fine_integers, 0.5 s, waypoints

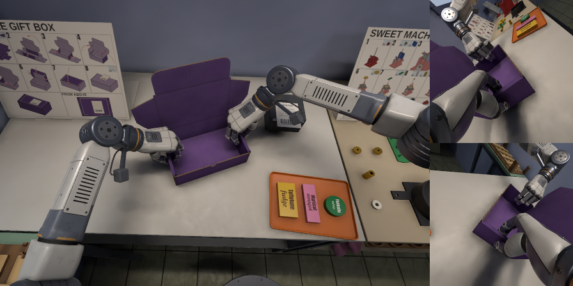R 621 -80 51, 1 1 -100, -11 99 1, 3, tips 17 38 124, 25 56 125, 9 55 124, -10 43 56, -22 42 51. L 617 135 47, 1 -13 -99, -1 99 -13, 6, tips 16 -27 124, 22 -48 122, 5 -49 121, -11 -50 65, -21 -42 51. Camera 314 118 631, 47 -18 -87, -31 -95 3
62086,-8037,5098,-1735,31274,204,312,1699,3753,12364,2487,5604,12536,917,5527,12440,-1033,4305,5617,-2217,4169,5068,61659,13545,4683,-116,31256,-2074,610,1553,-2749,12430,2175,-4814,12217,543,-4904,12063,-1150,-5036,6490,-2124,-4193,5135

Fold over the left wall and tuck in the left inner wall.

61937,-8522,3795,-1752,31352,-30,0,2004,7185,10640,1994,3788,11731,531,4025,11645,-1065,4249,5598,-2184,4168,5059,62013,13844,3267,-494,31371,1273,0,1992,-6513,10746,2108,-4202,11881,539,-4850,12024,-1059,-4563,6053,-2105,-4194,5132
